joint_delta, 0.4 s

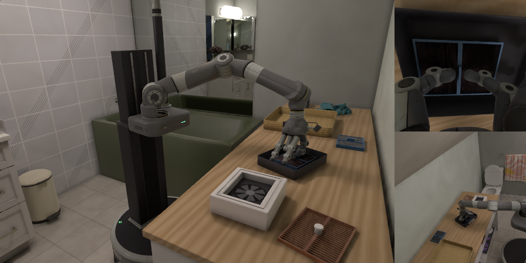R joints -54 67 -60 71 30 78 75, 713 242 28, 10 -10 -99, -19 -98 8, 14, tips 0 -21 158, 30 124 157, 0 17 160, -30 123 159. Torso joints 685. Base. Camera 1095 -786 509, -65 69 -33, 73 68 -3

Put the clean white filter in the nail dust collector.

R491485491506487506501498t500501500i500499500m500499500r500502498
